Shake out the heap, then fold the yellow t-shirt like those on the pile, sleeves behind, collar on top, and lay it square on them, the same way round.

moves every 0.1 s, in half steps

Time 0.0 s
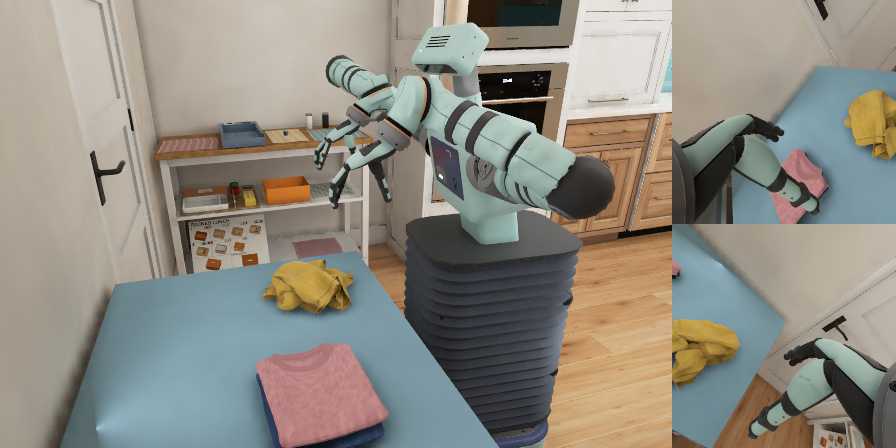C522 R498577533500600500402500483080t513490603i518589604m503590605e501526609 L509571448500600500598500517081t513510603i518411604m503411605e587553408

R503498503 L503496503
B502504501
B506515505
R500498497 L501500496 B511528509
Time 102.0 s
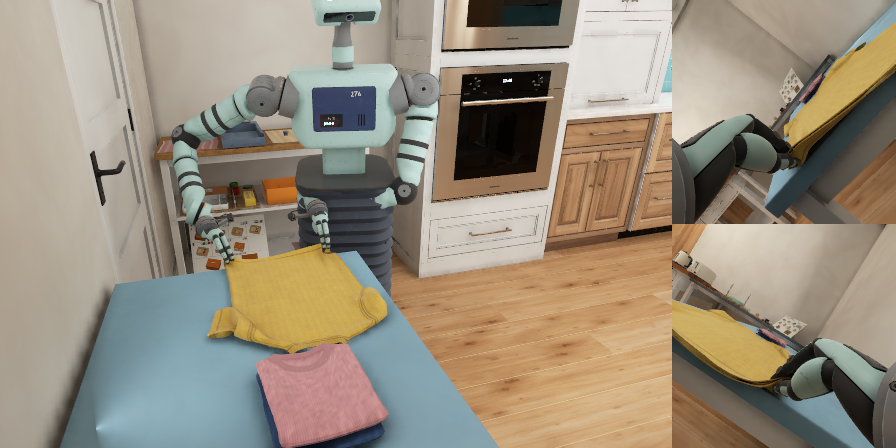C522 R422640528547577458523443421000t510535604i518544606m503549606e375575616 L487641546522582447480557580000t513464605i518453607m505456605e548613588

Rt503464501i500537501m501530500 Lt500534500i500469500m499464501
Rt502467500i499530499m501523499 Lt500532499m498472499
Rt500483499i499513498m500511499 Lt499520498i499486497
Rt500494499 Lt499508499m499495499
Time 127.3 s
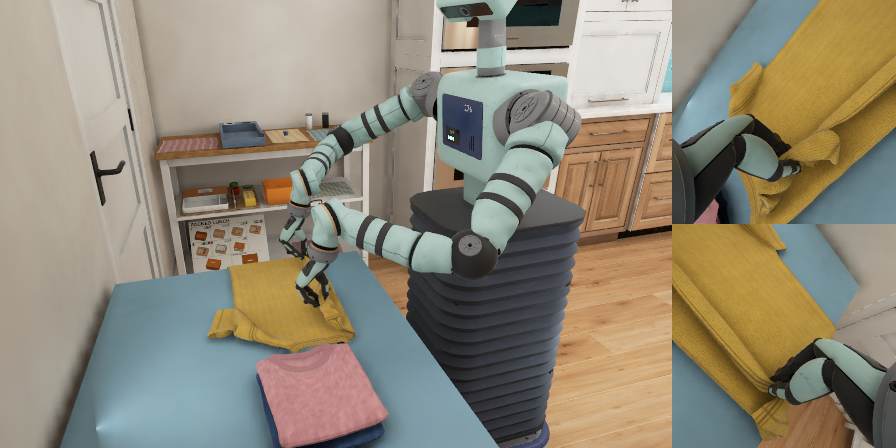C522 R471639528536593511412538471000t513530605i518540605m503539605e500576600 L487638468536593510590463524000t513472605i518459605m506459605e558592434

R532498510 L531496509 B515500500
R531496509 L531498509 B515500500
R530496507 L528498509 B514500500
R525498509 L527498507 B513500500
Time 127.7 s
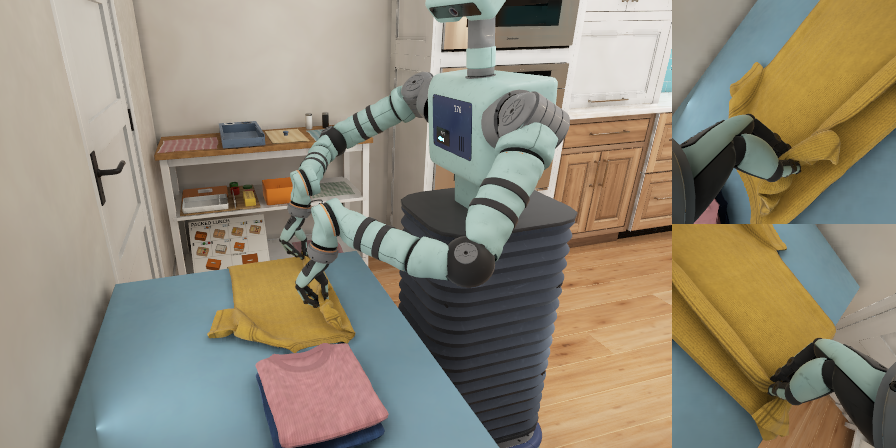C522 R471639528536593511412538471000t513530605i518540605m503539605e494577602 L487638468536593510590463524000t513472605i518459605m506459605e556594430

R523498509 L524496507 B511500500
R520496506 L520496506 B510500500
R517496503 L517496503 B508500500
R511498503 L511496503 B505500500
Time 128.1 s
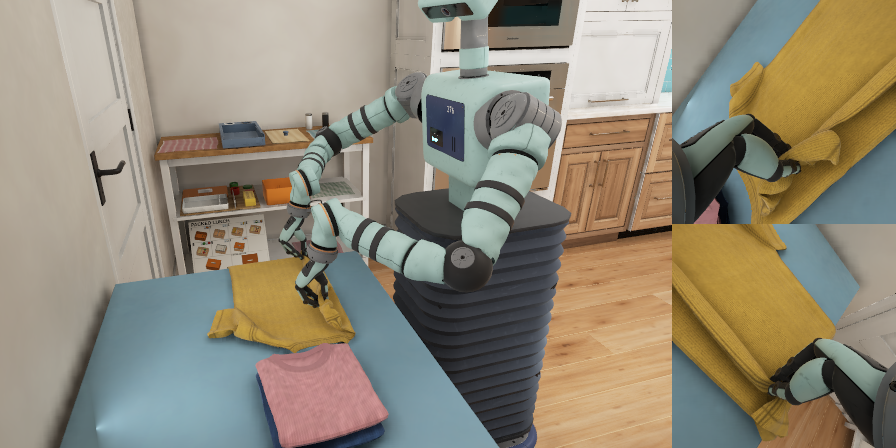C522 R471639528536593511412538471000t513530605i518540605m503539605e491577603 L487638468536593510590463524000t513472605i518459605m506459605e554595428

R508496503 L508496503 B503500500
L506496503
hold
hold
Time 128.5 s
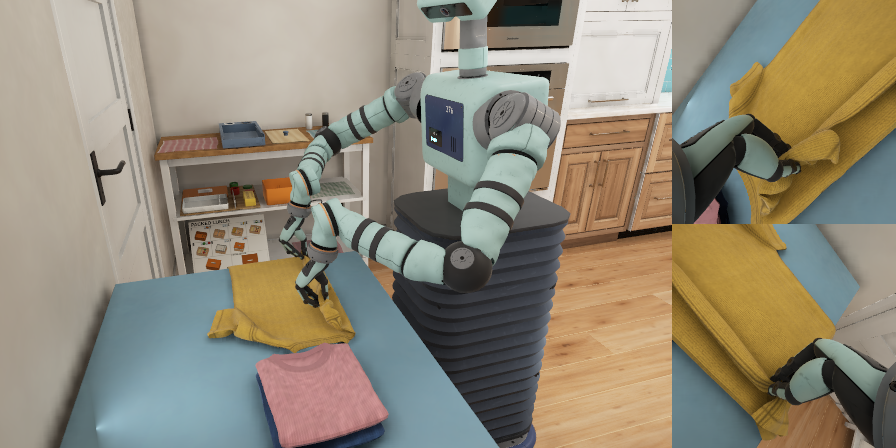C522 R471639529536593511412538471000t513530605i518540605m503539605e490577603 L487638468536593510590463524000t513472605i518459605m506459605e554595428

hold
R501496501 L500496500
R501494501e494504500 Le494506497
Re490510501 L503494500e492516494
Re486516503 Le487522490
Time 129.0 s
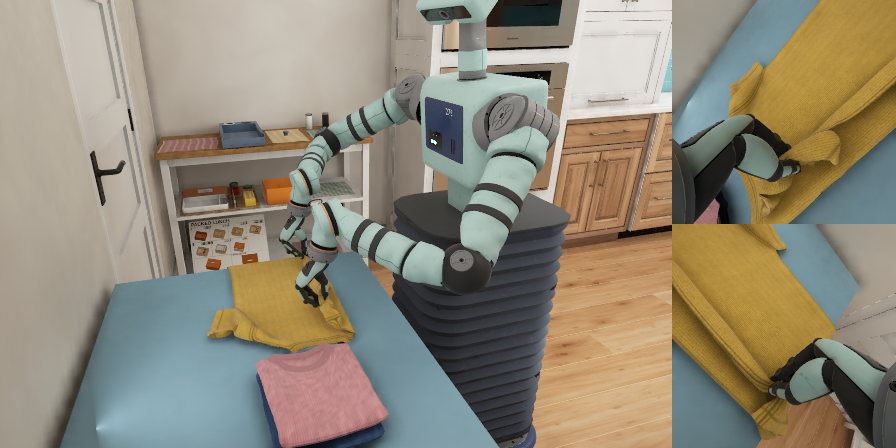C522 R471639529536593512412538471000t513530605i518540605m503539605e489578604 L487638468536593510590463524000t513472605i518459605m506459605e553597427

Re483518503 Le485524487
Re480518503 Le482526487
Re480518503 Le480526486
Re482518501 L501496501e480522486
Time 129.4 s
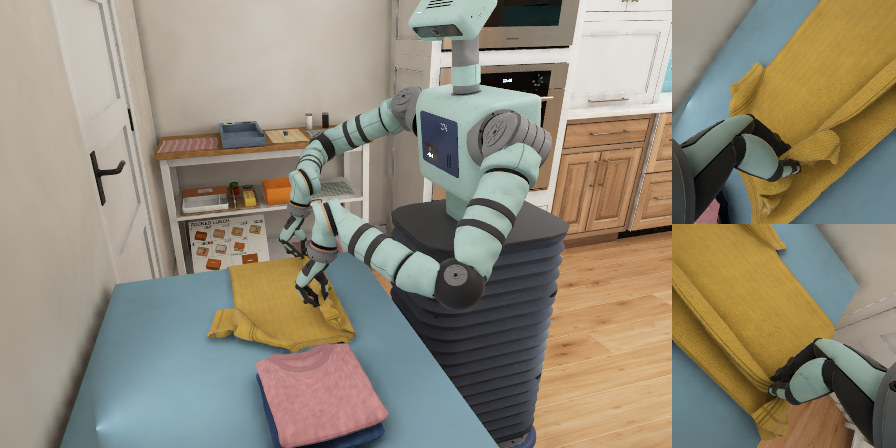C522 R471639529536593511412538471000t513530605i518540605m503539605e485582605 L487638468536593510590463524000t513472605i518459605m506459605e550602424

R503496500e483516500 Le482518487
R501498499e487512498 L501498501e486516491
Re492508497 Le490510496
hold
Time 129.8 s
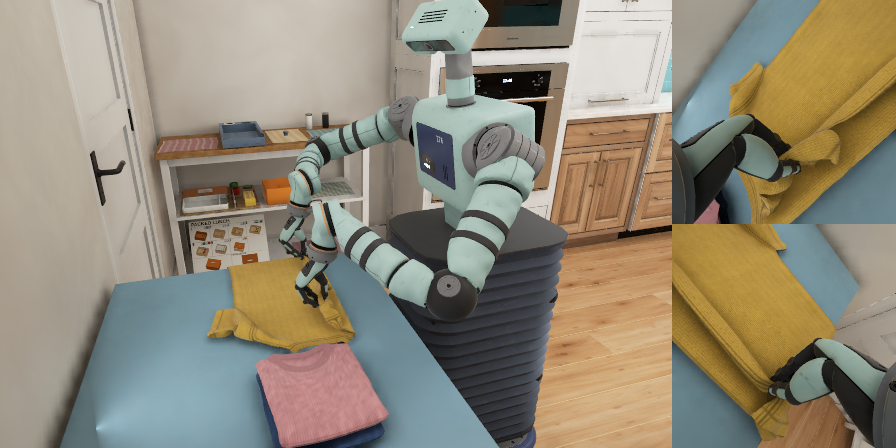C522 R471639528536593511412538471000t513530605i518540605m503539605e482585605 L487638468536593510590463524000t513472605i518459605m506459605e547606422

hold
hold
hold
hold
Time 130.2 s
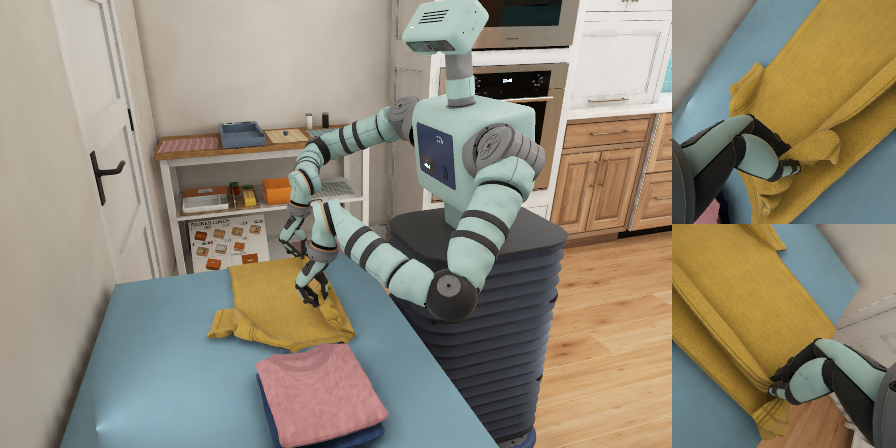C522 R471639528536593511412538471000t513530605i518540605m503539605e482585605 L487638468536593510590463524000t513472605i518459605m506459605e547605422

R500498500503500492500 L501498499503500492500
R499498501506500483500 L501498499504500484500
R497498500506500480500 L500498500506500480500
R494498500507500479500 L500498500506500477500
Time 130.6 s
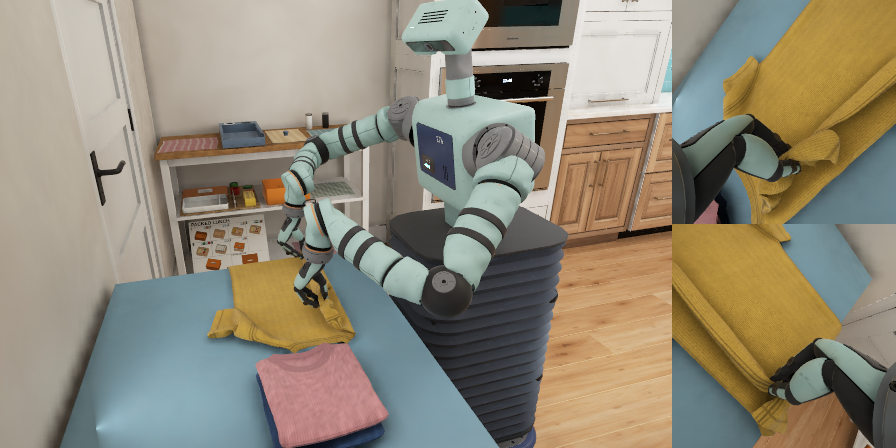C522 R471639529545588514416548473000t513530605i518540605m503539605e481584603 L487638468545588513585453523000t513472605i518459605m506459605e544603422

R494498500509500475500 L499498499506500475500
R494498500510500473500 L499498499507500470500
R494498500510500470500 L500498497509500469500
R494498500512500469500 L500498497509500469500
